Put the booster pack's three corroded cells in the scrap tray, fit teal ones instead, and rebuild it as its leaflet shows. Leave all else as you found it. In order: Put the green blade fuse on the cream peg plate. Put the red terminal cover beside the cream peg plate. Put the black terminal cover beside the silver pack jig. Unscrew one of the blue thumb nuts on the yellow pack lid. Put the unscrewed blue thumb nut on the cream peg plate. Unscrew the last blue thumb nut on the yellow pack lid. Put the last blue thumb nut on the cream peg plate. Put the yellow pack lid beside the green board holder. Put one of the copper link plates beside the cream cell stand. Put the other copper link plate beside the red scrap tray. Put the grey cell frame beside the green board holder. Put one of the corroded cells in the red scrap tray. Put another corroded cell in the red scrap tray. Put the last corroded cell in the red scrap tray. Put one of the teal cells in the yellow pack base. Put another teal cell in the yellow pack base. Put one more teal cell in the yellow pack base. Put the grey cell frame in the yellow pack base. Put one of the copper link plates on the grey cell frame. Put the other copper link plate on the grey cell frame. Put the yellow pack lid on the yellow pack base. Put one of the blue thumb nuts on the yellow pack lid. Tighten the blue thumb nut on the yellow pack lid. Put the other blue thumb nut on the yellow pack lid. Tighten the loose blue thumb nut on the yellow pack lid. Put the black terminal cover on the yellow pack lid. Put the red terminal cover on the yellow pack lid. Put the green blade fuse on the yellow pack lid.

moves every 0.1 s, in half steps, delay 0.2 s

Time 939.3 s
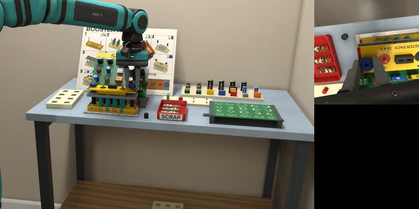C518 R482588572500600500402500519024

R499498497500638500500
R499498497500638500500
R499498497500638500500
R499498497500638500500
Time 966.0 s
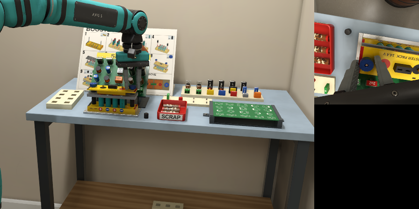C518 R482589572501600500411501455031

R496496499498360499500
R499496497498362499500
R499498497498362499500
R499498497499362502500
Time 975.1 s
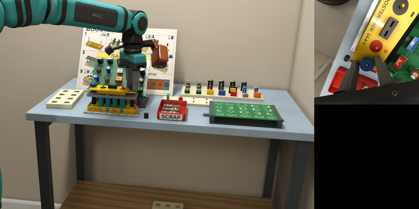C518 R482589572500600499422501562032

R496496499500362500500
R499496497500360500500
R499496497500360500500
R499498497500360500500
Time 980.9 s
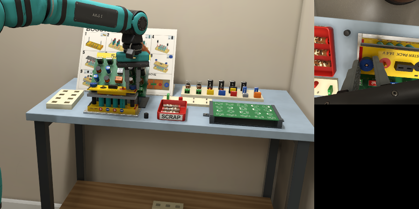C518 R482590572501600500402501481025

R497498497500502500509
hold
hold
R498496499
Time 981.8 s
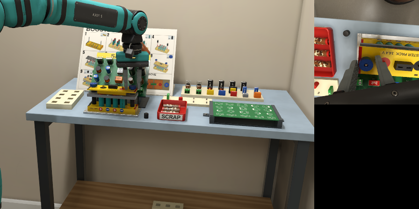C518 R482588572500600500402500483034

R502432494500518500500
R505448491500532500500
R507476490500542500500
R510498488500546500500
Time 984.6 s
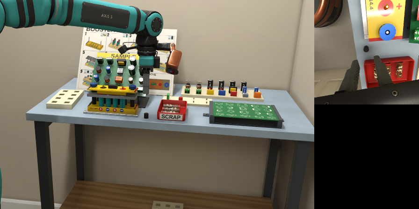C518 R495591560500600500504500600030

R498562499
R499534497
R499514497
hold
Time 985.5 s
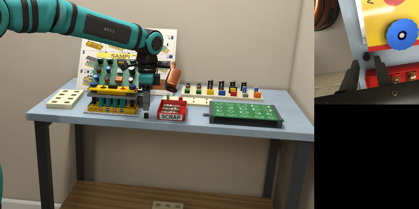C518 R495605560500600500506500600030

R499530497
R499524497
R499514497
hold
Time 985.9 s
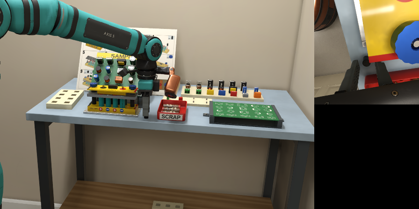C518 R495610560500600500506500600030

hold
hold
R498496499500500500470
hold
hold
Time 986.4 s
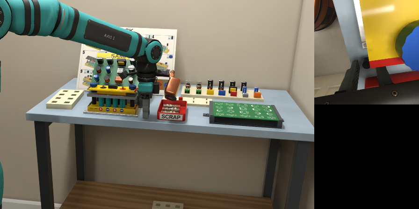C518 R495611560501600500506500600030

hold
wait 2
R497484497
R497468497
R497438497
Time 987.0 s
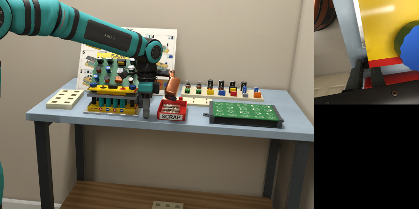C518 R495611560500600500506500600014

R498414499
R494392500
R484384505
R455394515500502500500
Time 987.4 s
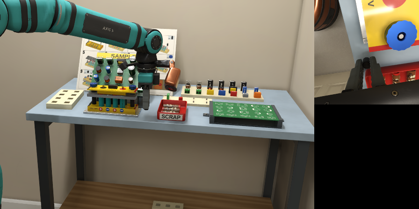C518 R495598560501600500506500600014

R426414527500504500500
R403436536500506500500
R393448540500506500500
R389454540502506501500
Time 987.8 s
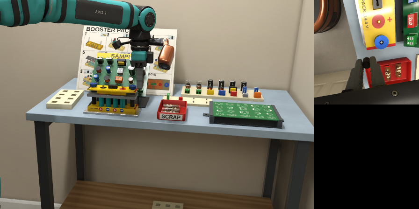C518 R485583564501600500508500600014

R386458542501506503500
R388464542501506503500
R393476540499506502500
R420510529
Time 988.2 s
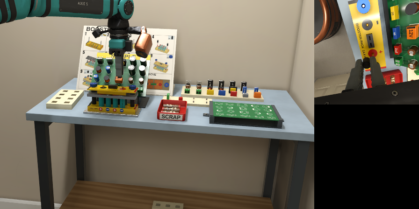C518 R464575572501600500512500599014

R450544518502504501500
R479560508
R493552502
R496530499500500500500
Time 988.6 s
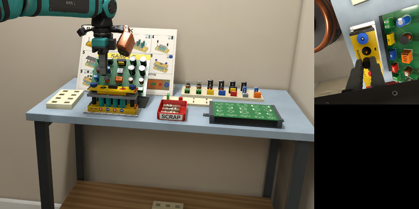C518 R456580576501600500514500599014

hold
R499502497
hold
hold
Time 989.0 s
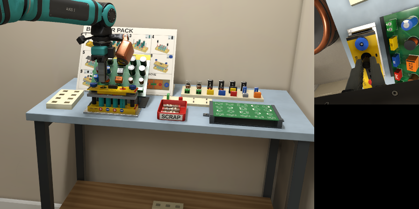C518 R455584576501600500514500599014

hold
R501506498
R501516496
R501524496
R499524497
R499522497
R498520499500500500500
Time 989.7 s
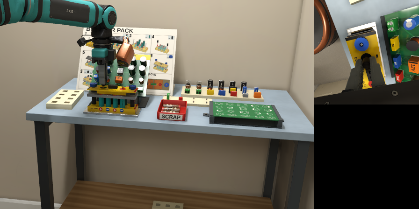C518 R455588575501600500514500599014

R500524500
R500528500
R501528498
R501528498
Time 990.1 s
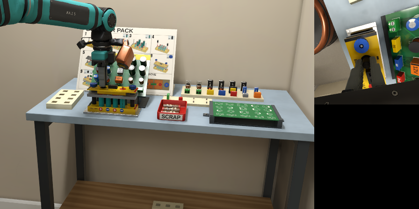C518 R455588575501600500514500599014

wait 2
R501518498
R501508498
R501498498
R501490498
R501488498
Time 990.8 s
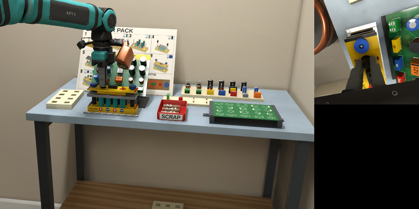C518 R455588575501600500514500599014

hold
R499490497
hold
hold
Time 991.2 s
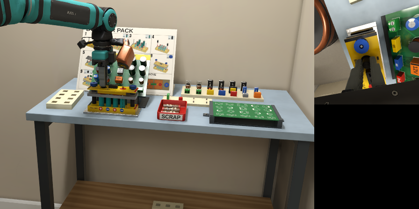C518 R456588575500600500514500599014

R498496499500500500515
R498500499
R498502499
R499500497
R499484497
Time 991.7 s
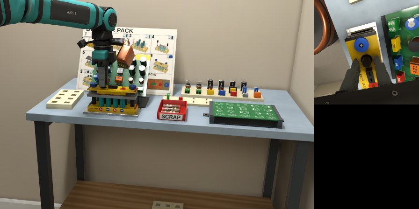C518 R456588575500600500514500599029

R503466499
R523448501
R551442505
R587462511
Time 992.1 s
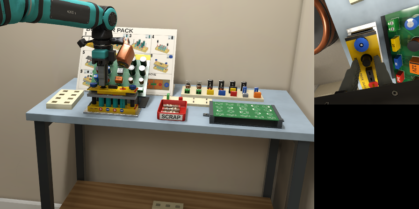C518 R456585576500600500514500599029

R611490514
R627514517
R633520517
R633520517
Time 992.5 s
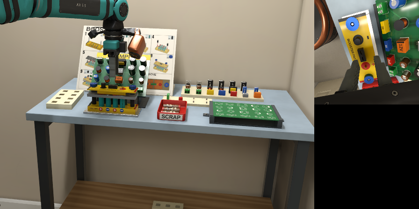C518 R471580578500600500514500599029

R633520517
R633520519501498498500
R631520522
R625520535
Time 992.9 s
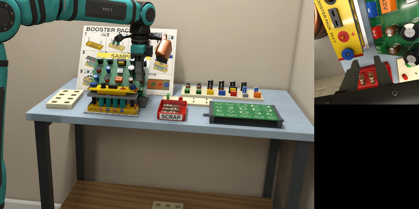C518 R497584582500600500514500599029

R618520552
R605520573
R593524586
R571540581
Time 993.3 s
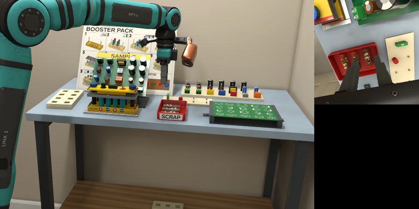C518 R515588588500600500513500599029

R549556564
R527560536
R510548516
R501528503
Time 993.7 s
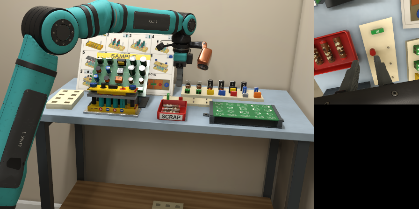C518 R528596601500600499513501599029

R498512499
hold
hold
hold
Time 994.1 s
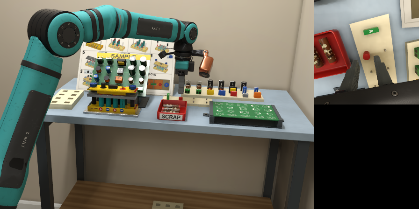C518 R529601603500600500513500599029

R496506499
R496514499
R496526499
R496530499
R496528499
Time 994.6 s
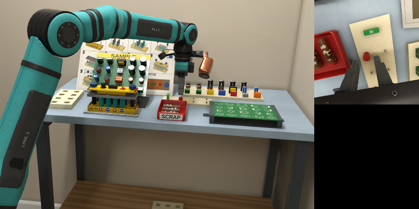C518 R528603603500600500513500599029

R497524497
R499514497
hold
hold
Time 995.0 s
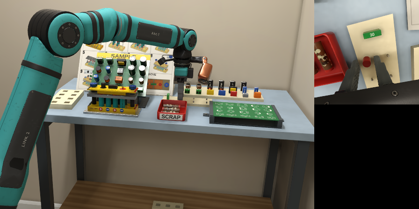C518 R528608603500600500513500599029

R498496499500500500470
hold
hold
hold
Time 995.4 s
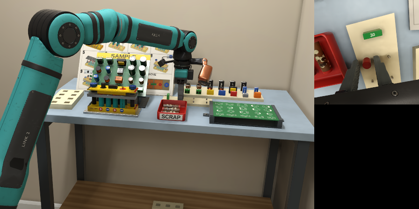C518 R528609603500600500513500599015

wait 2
R499480497
R495462496
R484432491
R464416480
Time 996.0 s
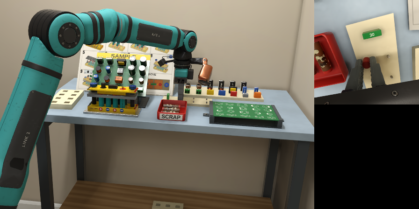C518 R528607603500600500514500599014

R436416465
R409426450
R392438443
R387442439
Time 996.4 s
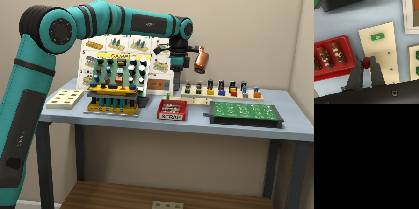C518 R520594598500600500514500599014

R387446439
R387446439
R385446439
R385446439
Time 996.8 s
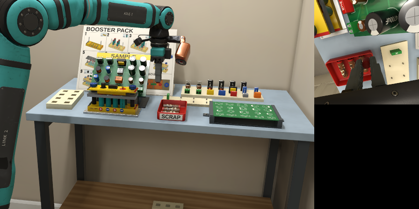C518 R498583586501600500514500599014

R385448439
R389456440
R411490451
R437530466
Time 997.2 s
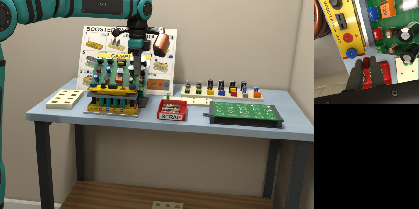C518 R481576577501600500514500599014

R467554483
R485552493
R495530496
hold
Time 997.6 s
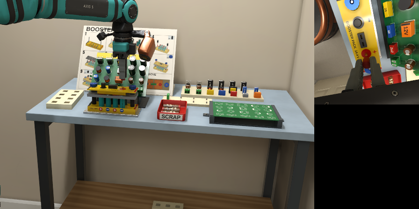C518 R473582573500600500513500599014

hold
hold
R500506500
R500516500
R501524498
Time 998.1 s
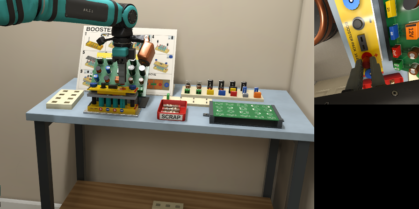C518 R473584573500600500513500599014

R499524497
R497522497
R498522499
R498522499
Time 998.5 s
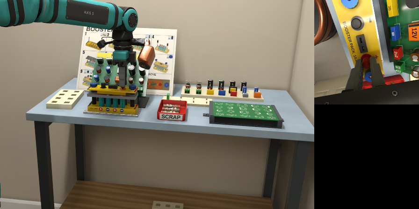C518 R473589573500600500513500599014

R498526499
R499528497
hold
hold
R499518497
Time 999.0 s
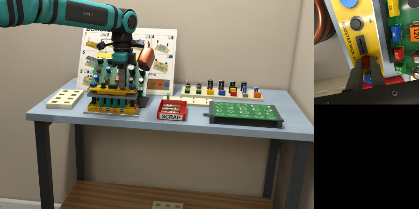C518 R473589573501600501513499599014

R499508497
R499498497
R499490497
R499488497
hold
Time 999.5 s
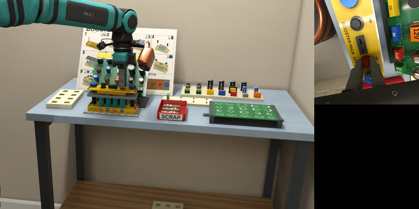C518 R473589573500600500513500599014

hold
hold
R498494499503500499515
R498498499
hold
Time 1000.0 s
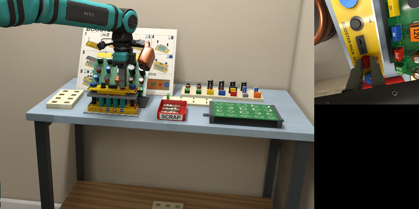C518 R473588573500600500513500599015

R498500499
R499484497
R503468497500498500500
R520456498500488500500
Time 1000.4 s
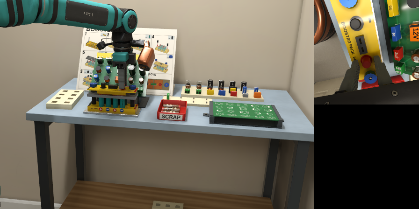C518 R473588573501600501513499599029

R539460497500476500500
R559478498498464499500
R572500498498456499500
R578514497500452500500
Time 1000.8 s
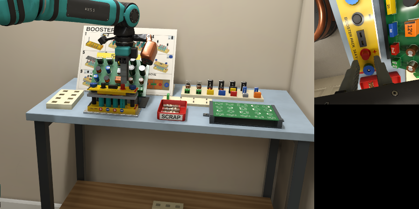C518 R478582573500600501505499600029

R579520496500452500500
R579518496500452500500
R576518497501452498494
R573520502501452498500
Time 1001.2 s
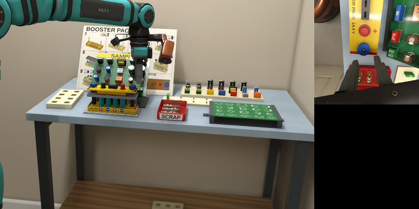C518 R491584573500600500477500597029

R568518509501452498500
R560518517500452500500
R552520527500452500500
R542520539500454500500
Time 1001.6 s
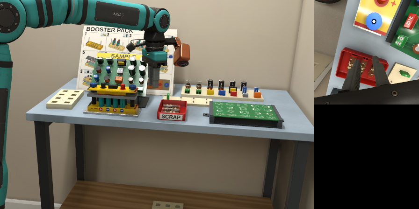C518 R504588574500600500450500587023

R533520548501454498500
R526518558501452498500
R517518566501452498500
R513518573500452500500
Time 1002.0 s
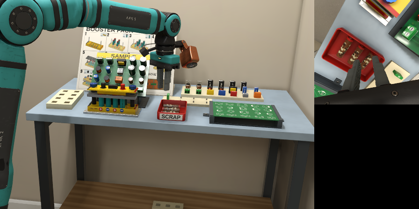C518 R512592581500600500428500569023

R511518577500452500500
R511518579500452500500
R509518578500452500500
R508518574500454500500
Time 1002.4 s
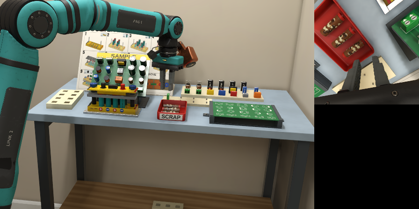C518 R514595593500600500411500546023

R508518568502458501500
R507516552503468499500
R503514537503478499500
R501508517
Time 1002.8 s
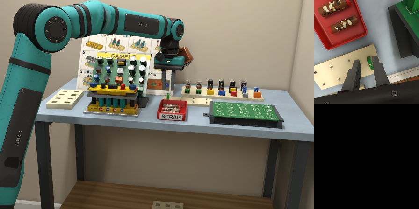C518 R516599606500600500402500520023

R498502506500496500500
R498498499
hold
hold
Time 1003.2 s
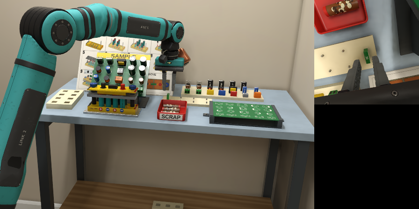C518 R516601610500600500401500513023

R497506497
R497514497
R497526497
R497530497
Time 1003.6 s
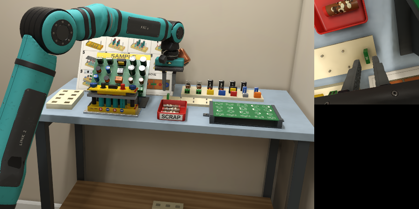C518 R516602610500600500401500513023

R497528497
R498524499
R498514499
hold
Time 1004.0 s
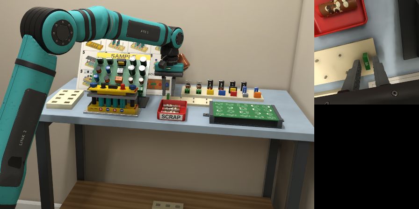C518 R516607610500600500401500513023

hold
hold
R499496497500500500476
hold
hold
